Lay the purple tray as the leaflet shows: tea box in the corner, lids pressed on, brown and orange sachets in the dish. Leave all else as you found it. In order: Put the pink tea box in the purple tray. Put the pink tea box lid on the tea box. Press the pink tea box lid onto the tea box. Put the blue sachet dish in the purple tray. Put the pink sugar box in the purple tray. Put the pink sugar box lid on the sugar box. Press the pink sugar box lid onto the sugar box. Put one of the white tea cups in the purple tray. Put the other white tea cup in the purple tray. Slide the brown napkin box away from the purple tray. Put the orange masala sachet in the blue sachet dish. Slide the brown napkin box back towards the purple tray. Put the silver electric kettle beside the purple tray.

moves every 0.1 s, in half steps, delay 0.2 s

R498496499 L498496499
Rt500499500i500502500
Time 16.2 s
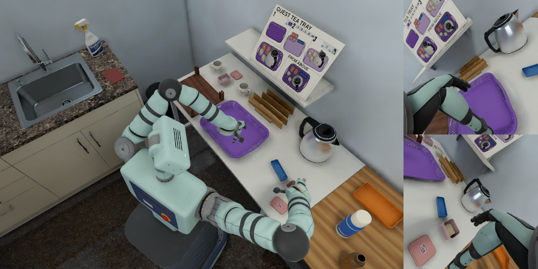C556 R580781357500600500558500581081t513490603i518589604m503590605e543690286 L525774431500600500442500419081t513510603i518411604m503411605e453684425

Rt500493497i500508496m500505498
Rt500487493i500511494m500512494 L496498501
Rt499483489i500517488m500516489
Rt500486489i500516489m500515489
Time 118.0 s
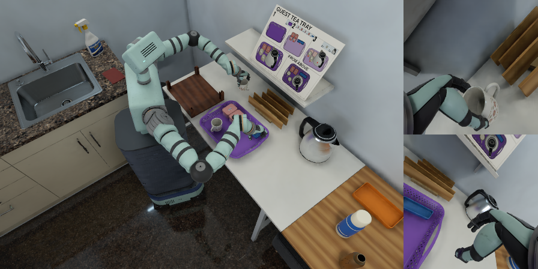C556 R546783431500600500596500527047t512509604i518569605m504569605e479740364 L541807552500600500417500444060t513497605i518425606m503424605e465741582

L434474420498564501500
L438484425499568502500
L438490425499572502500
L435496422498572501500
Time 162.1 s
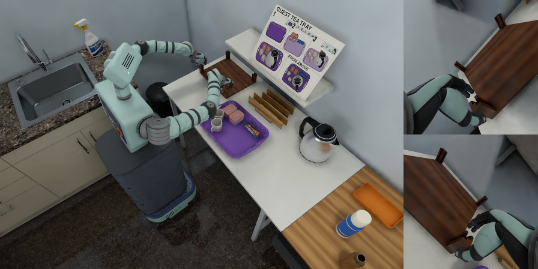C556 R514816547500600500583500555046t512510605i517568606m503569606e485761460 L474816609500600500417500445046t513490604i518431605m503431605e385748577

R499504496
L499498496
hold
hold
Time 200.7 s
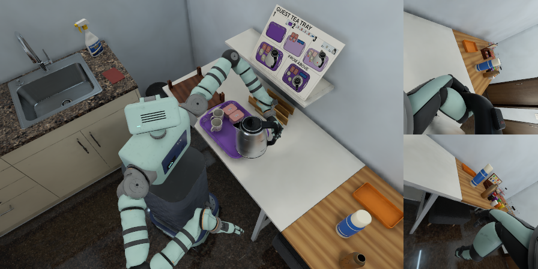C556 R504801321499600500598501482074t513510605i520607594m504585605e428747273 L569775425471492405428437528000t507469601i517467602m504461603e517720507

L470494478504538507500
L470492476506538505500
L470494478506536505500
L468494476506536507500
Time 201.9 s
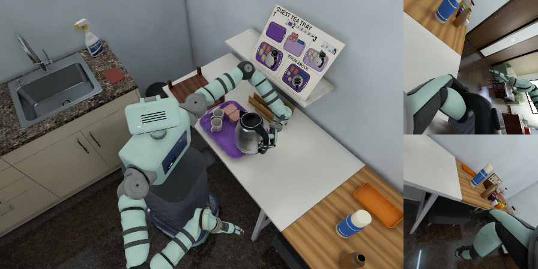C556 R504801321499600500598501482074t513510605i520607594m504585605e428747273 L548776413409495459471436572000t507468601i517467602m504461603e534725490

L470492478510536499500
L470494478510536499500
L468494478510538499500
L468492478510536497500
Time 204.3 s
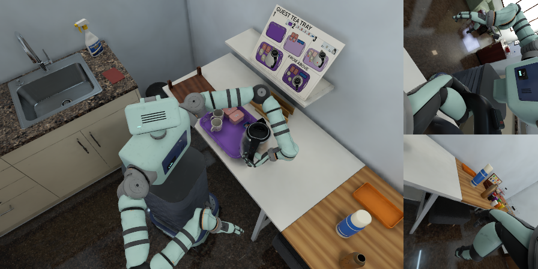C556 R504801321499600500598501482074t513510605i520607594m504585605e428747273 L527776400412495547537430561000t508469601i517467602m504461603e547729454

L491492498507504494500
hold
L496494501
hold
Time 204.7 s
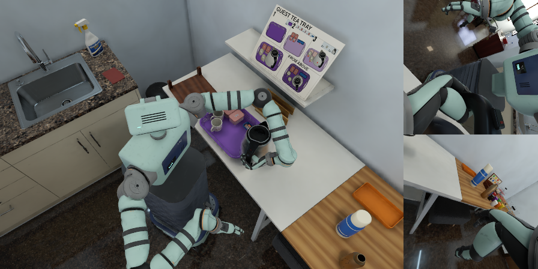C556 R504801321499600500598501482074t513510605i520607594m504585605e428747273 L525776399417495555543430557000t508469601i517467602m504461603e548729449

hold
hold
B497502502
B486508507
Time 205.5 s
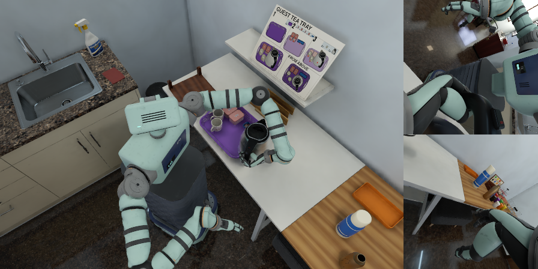C556 R503802326499600501599501485074t513510605i520607594m504585605e427747279 L523776405416494554542430557000t508469601i517467602m504461603e543729458

B460522520
L505498490 B471516515
B485508508
hold
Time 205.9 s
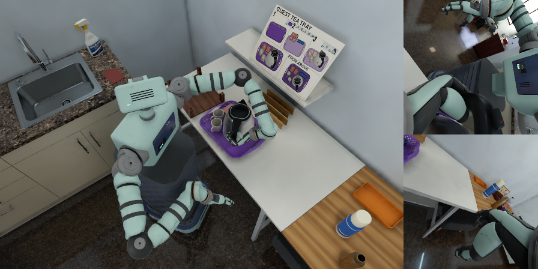C556 R495800353499600499600500491074t513510605i520607594m504585605e424747297 L509776434412496548537430561000t509468601i517467602m504461603e528729484

hold
hold
hold
hold
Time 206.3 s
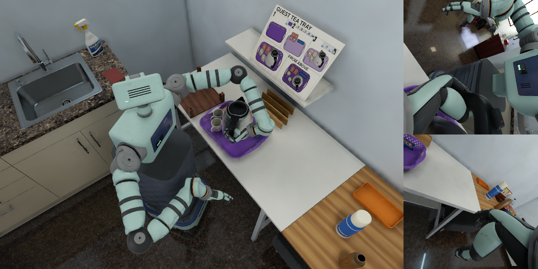C556 R495802356499600500600501492074t513510605i520607594m504585605e423747301 L508776435412495547536430561000t508469601i517467602m504461603e525729488

hold
hold
hold
hold
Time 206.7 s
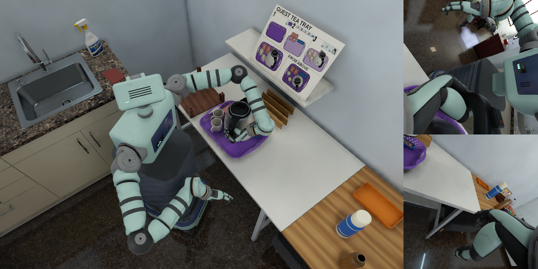C556 R494801357499600500600501493074t513510605i520607594m504585605e423747301 L507776437412496547536430561000t508468601i517467602m504461603e525729489

hold
L499498498505498494500
L505504494502496493500
L512514490498492494500
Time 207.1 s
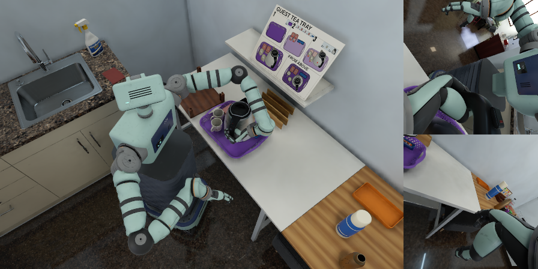C556 R494802356499600500600501493074t513510605i520607594m504585605e423747301 L508776436412495547536430561000t508468601i517467602m504461603e525729489

L515522487496490495500
L509532489498494494500
L499536496
L492536502
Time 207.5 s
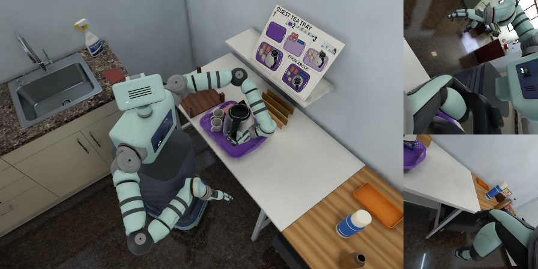C556 R494801356499600500600501492074t513510605i520607594m504585605e423747301 L510781434409498542533433567000t509469601i517467602m504461603e525733488

L490530507e503516489
L490520507e503506489
L493512506e503500489
L497504503e503498489
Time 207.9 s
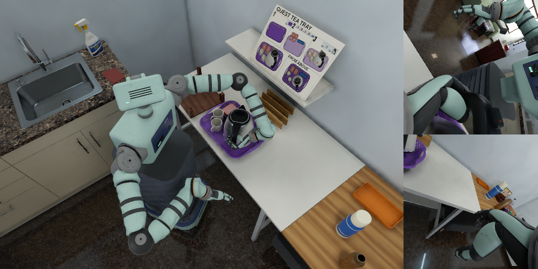C556 R494801356499600500600501493074t513510605i520607594m504585605e423747301 L510790434409498542533434568000t509469601i517467602m504461603e525739486

Le501496489
Le501494489
Le502494491
Le501494489
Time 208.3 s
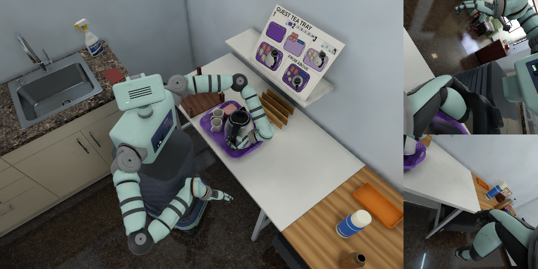C556 R494801356499600500600501492074t513510605i520607594m504585605e423747301 L510792434409498542533434568000t509469601i517467602m504461603e525740486

Le501494489
Le501494489
Le501494489
L496494499e503492489
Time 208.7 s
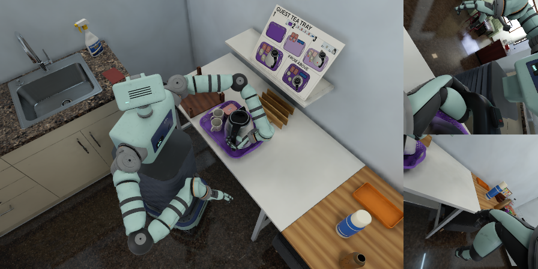C556 R494801356499600500600501493074t513510605i520607594m504585605e423747301 L510792435409499542532434568000t509469601i517467602m504461603e525739486

L494500500509500495500e502494487
L492506502e503494482
L491510505509500495500e504498484
L492512507e503500489
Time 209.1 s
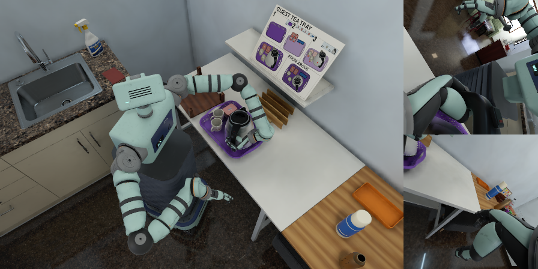C556 R494801356499600500600501493074t513510605i520607594m504585605e423747301 L509793434409498542532434568000t509469601i517467602m504461603e525739485

L494514508e504502484
L499514504e502500480
L499512504e504500478
L499508502e502500480
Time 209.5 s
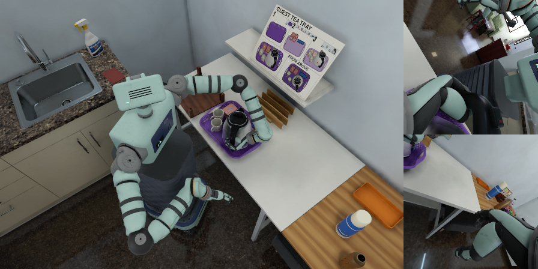C556 R494801356499600500600501493074t513510605i520607594m504585605e423747301 L508797436409497542533434567000t509469601i517467602m504461603e525740484

L498506501e503500482
L496504501e502502487
Le501502489
Le501500489
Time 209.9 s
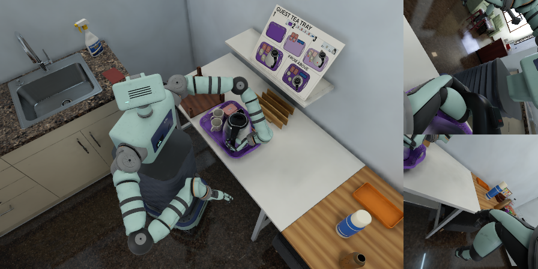C556 R494801356499600500600501493074t513510605i520607594m504585605e423747301 L509800436409497541533434567000t509468601i517467602m504461603e525741482

Le501500489
Le502500491
Le502500491
Le501502489
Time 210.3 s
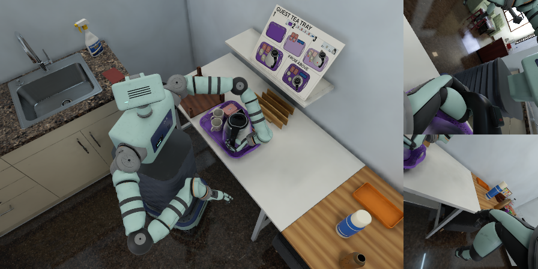C556 R494801356499600500600501493074t513510605i520607594m504585605e423747301 L509801436409498542532433567000t509469601i517467602m504461603e525741481

L498498501500500500500t510484495i499506497m500510494
L498498499499498502500t505495499i500502499m500504498
L499500498502496501500t500501500i500500499m500499500e500500487
L501500496504496501500i500499499m500498500e501498483
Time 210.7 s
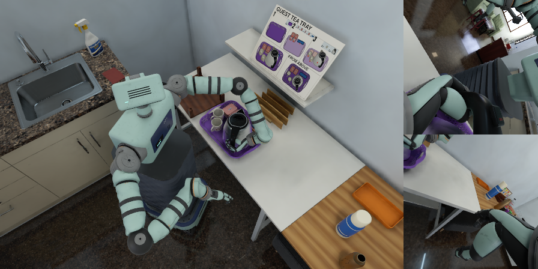C556 R494801356499600500600501493074t513510605i520607594m504585605e423747301 L509801436409498542533435568000t509469601i517466602m504462603e525742481

L500502494502496501500t501501500i500498500m500498500e501502483
L500502492501496504500t501500500i500497501m500497500
L502500491499498502500t502504501i501491502m500492501
L500500492499498502500t504513502i501481503m500482501
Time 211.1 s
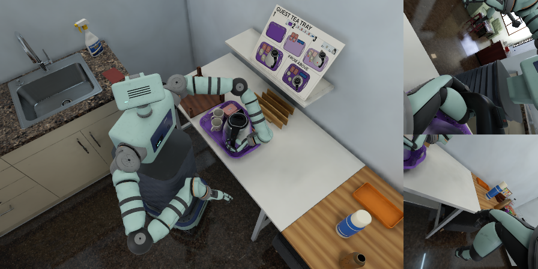C556 R494801356499600500600501493074t513510605i520607594m504585605e423747301 L509801435408496539532435569000t508473602i517465601m504460603e525742480

L498500492499496502500t505522502i500479503m500477502
L500498494499496502500t506526500i500477502m499477501
L503498495499496502500t504526499i500475501m499480501
L508500493499498502500t500513500i500480500m499486500
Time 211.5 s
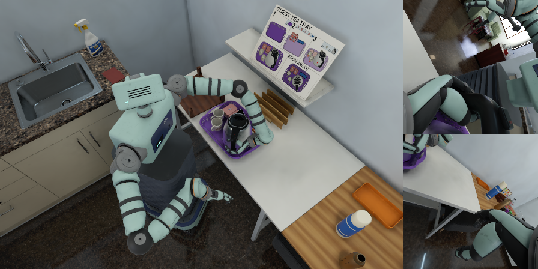C556 R494801356499600500600501492074t513510605i520607594m504585605e423747301 L510802433407494537532437571026t511485604i518449604m504443605e525743479

L520500492t499502501i500487500
L534500488t498495501
L543500483t499494500
L547500482
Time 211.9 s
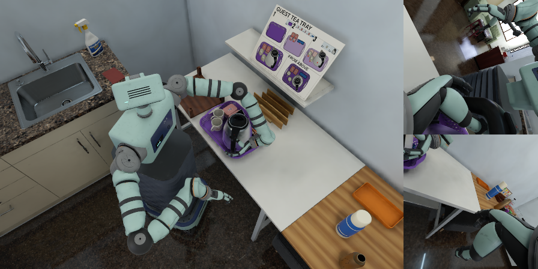C556 R494801356499600500600501492074t513510605i520607594m504585605e423747301 L513803431407493535532438572070t513506604i518423605m503423605e525746476

L545496484
L532484488
L521468494
L508450498
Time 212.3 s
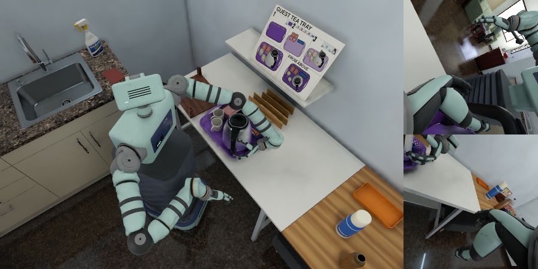C556 R494801356499600500600501492074t513510605i520607594m504585605e423747301 L523803427407493535532438572066t513500604i518421606m503422605e522754466

L496440501
L493452504
L495468504
L496482501
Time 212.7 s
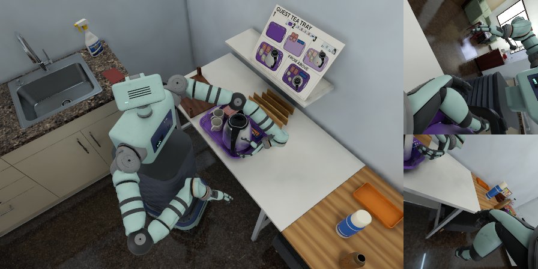C556 R494801356499600500600501493074t513510605i520607594m504585605e423747301 L527794426407493535532438572066t513500604i518421606m503422605e523749466

hold
hold
hold
hold
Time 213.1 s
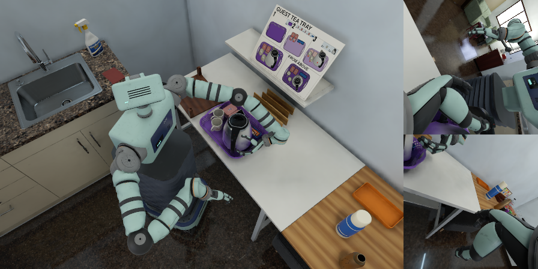C556 R494801356499600500600501492074t513510605i520607594m504585605e423747301 L527790426407493535532438572066t513500604i518421606m503422605e524746467

hold
L495496504
hold
L495496504
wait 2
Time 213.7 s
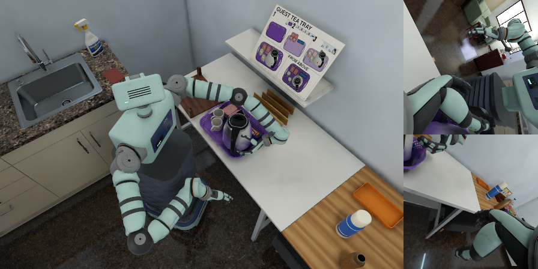C556 R494801356499600500600501493074t513510605i520607594m504585605e423747301 L527790426407493535532438572066t513500604i518421606m503422605e524746468

hold
L493482496
L487462485500504500500
L477438471500510500500
L462422457500516500500
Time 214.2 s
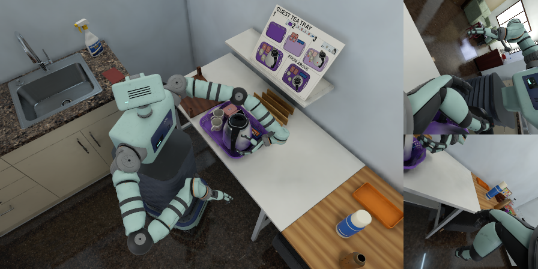C556 R494801356499600500600501493074t513510605i520607594m504585605e423747301 L526789426407493535532438572066t513500604i518421606m503422605e524744468

L436430440500522500500
L412446429500528500500
L403460427500530500500
L407470434500526500500
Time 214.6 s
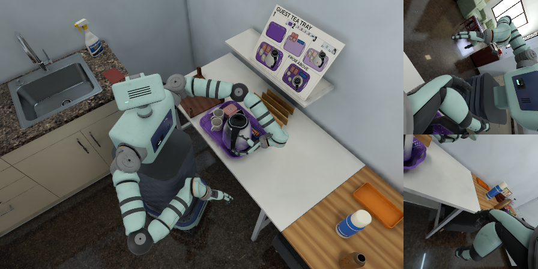C556 R494801356499600500600501492074t513510605i520607594m504585605e423747301 L518775416412493546540438567066t513500604i518421606m503422605e524734463

L431478452501518502500
L456486473500512500500
L480492489
L494496500
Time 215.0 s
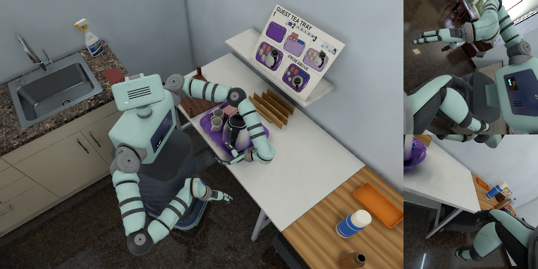C556 R494801356499600500600501493074t513510605i520607594m504585605e423747301 L500768403423492563553438558066t513500604i518421606m503422605e520729451

hold
hold
hold
hold
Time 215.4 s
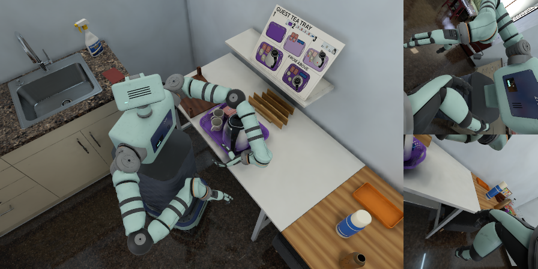C556 R494801356499600500600501493074t513510605i520607594m504585605e423747301 L498767401424493565554438557066t513500604i518421606m503422605e519728449

hold
L499498504
hold
L499498504
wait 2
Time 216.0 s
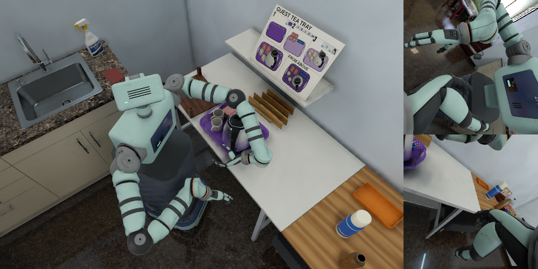C556 R494801356499600500600501492074t513510605i520607594m504585605e423747301 L498767401424493565554438557066t513500604i518421606m503422605e519728449

hold
hold
hold
hold
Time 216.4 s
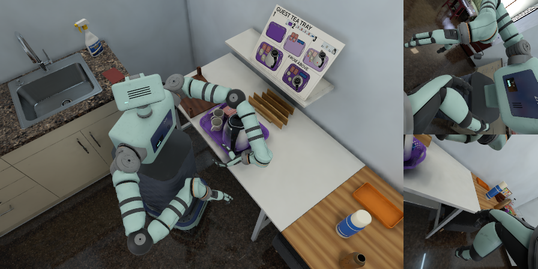C556 R494801356499600500600501492074t513510605i520607594m504585605e423747301 L498768401424493564554438557066t513500604i518421606m503422605e519729449

hold
hold
hold
hold
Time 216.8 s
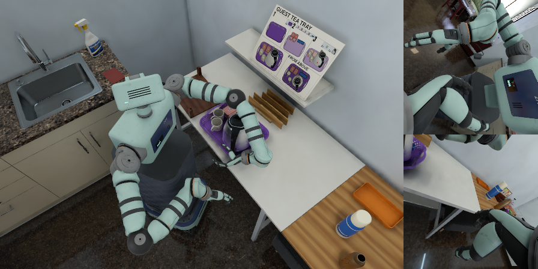C556 R494801356499600500600501493074t513510605i520607594m504585605e423747301 L498768401424493565554438557066t513500604i518421606m503422605e519729449

done
